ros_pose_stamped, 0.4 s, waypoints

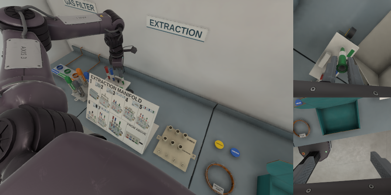R 351 -485 478, 0 0 -100, 0 -100 0, 110. L 489 497 221, 0 -1 -100, -78 -63 0, 19. Base. Head 36 52. Camera 115 44 726, 50 36 -79, 59 -81 0
right_pose: {position: {x: 0.3510, y: -0.4854, z: 0.4782}, orientation: {x: -1.000, y: 0.000, z: 0.001, w: 0.001}}
right_gripper: {position: 0.1100}
left_pose: {position: {x: 0.4893, y: 0.4972, z: 0.2210}, orientation: {x: 0.903, y: -0.430, z: 0.004, w: 0.003}}
left_gripper: {position: 0.0190}
base: {forward: 0.0000, left: 0.0000, turn_left: 0.000}
head: {pan: 0.628, tilt: 0.907}

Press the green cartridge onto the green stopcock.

right_pose: {position: {x: 0.3510, y: -0.4870, z: 0.4774}, orientation: {x: -1.000, y: 0.000, z: 0.000, w: 0.001}}
left_pose: {position: {x: 0.4861, y: 0.4984, z: 0.2020}, orientation: {x: 0.905, y: -0.426, z: -0.001, w: 0.000}}
left_gripper: {position: 0.0000}
base: {forward: 0.0002, left: -0.0006, turn_left: 0.000}
head: {pan: 0.626, tilt: 0.906}
